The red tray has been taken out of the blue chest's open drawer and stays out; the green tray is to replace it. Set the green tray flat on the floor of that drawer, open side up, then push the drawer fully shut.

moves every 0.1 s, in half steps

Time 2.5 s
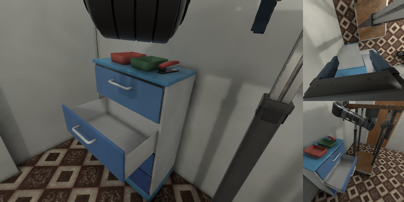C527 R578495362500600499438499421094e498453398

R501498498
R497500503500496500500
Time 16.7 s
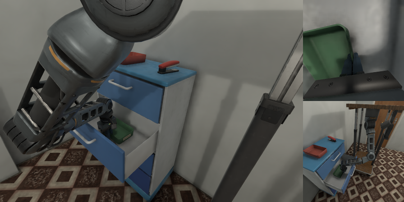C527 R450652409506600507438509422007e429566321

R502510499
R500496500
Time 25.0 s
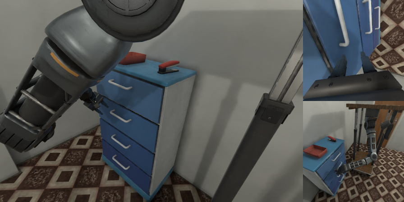C527 R434620433536581547450559436048e424563317

R446468424500500500537
R449464429
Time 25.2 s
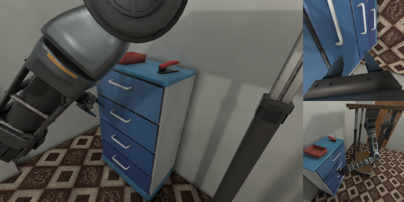C527 R428617425536581547450559437066e423563309

R456466437498500501528
R469474455
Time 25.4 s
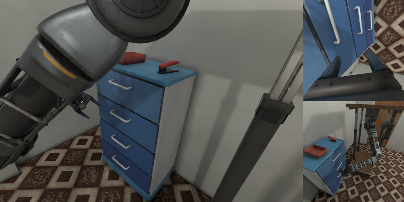C527 R423614419536581547450559436084e421561303

R479482470
R492490486
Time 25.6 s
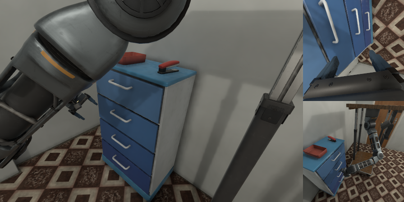C527 R421612415536581547450559436094e420560300

hold
R502498499
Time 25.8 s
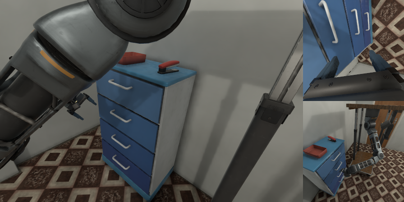C527 R420612415536581547450559436094e420560300

hold
hold
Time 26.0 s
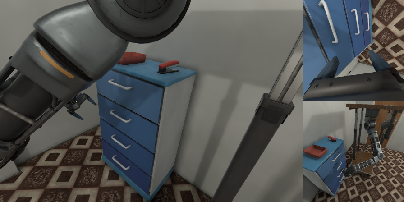C527 R420612415536581546450559436094e420560300

R502496499
hold
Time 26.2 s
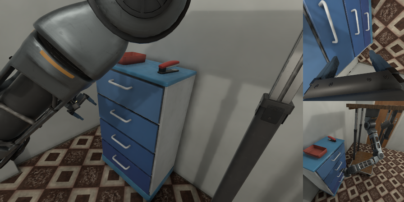C527 R420612415536581546450559436094e420560300

hold
hold
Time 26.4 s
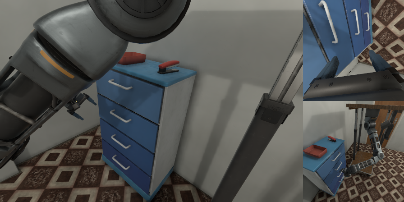C527 R420612415536581546450559436094e420560300

hold
hold
hold
hold
hold
hold
R502496499
done
